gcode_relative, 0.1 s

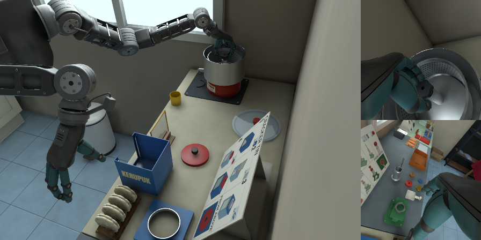R 628 29 395, 5 11 -99, 35 -93 -8, 96, tips 15 -12 123, 21 106 124, 4 106 125, -13 107 122. L 205 880 203, 0 0 -100, -39 -92 0, 44, tips 15 -18 124, 24 -77 125, 6 -76 125, -10 -41 61. Camera 1111 -12 920, -62 41 -67, 60 79 -7

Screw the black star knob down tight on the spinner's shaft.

T2 G91 G1 X-0.1 Y-0.7 Z-0.2 A-0.1 B0.2 C10.8 S43.1
T2 M100 (ring) 0.0 0.2 1.0
